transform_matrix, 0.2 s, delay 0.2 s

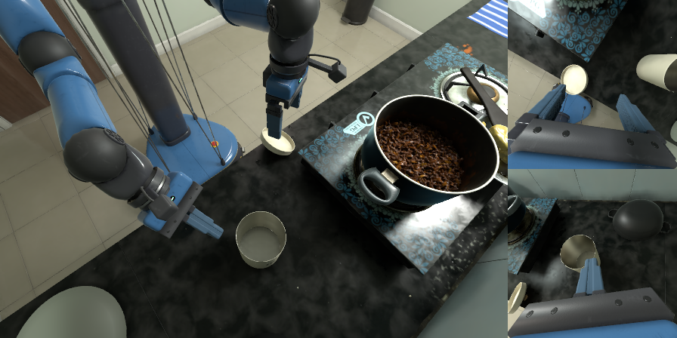R 732 -160 1057, 63 31 -71, 39 -92 -6, 0. L 624 110 1068, 9 -2 -100, 40 -92 6, 94. Camera 863 -165 1510, -36 28 -89, 62 78 -1
right matrix: 0.671 0.389 0.631 0.732 0.241 -0.920 0.310 -0.160 0.701 -0.056 -0.711 1.057; gripper: 0.000
left matrix: 0.912 0.399 0.093 0.624 0.402 -0.915 -0.023 0.110 0.076 0.058 -0.995 1.068; gripper: 0.094

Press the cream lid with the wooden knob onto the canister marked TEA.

right matrix: 0.742 0.439 0.507 0.676 0.079 -0.807 0.585 -0.157 0.666 -0.394 -0.633 1.075; gripper: 0.039
left matrix: 0.815 0.400 0.419 0.611 0.471 -0.879 -0.075 0.119 0.338 0.259 -0.905 1.024; gripper: 0.044
